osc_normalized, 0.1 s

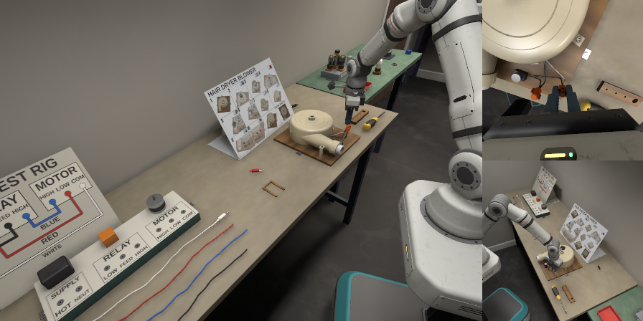R 344 -461 80, 0 0 -100, 5 -100 0, 13. Base. Camera 395 580 701, 31 -70 -64, -94 -33 -8

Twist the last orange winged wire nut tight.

[0.000, 0.000, 0.000, 0.000, 0.000, 0.000, 0.46, 0.000, 0.000, 0.000]
